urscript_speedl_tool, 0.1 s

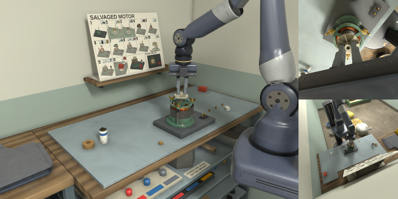R 136 336 995, 0 100 1, 100 0 -4, 17. Base. Camera 514, 0 35 94, 100 0 0

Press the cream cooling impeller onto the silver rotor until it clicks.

speedl(in_tool([0.000, 0.000, 0.000, 0.00, 0.00, 0.00]), a=5)
rq_move(255)
set_base([0.000, 0.000, 0.00])
